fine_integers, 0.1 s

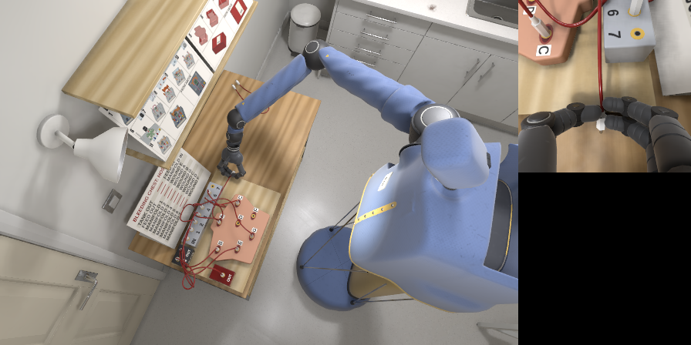R 766 -98 838, -3 43 -90, 99 -9 -7, 2, tips 0 -16 157, 15 6 158, -15 11 159. Base. Camera 389 439 2438, 14 -35 -93, -93 -37 0
76625,-9775,83777,-20522,-18533,-3920,188,0,-1592,15658,1517,629,15773,-1517,1063,15929,0,0,0

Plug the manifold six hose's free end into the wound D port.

76719,-9765,84306,-20523,-18532,-3945,25,0,-674,15269,1517,38,15507,-1517,163,15529,1,-1,0
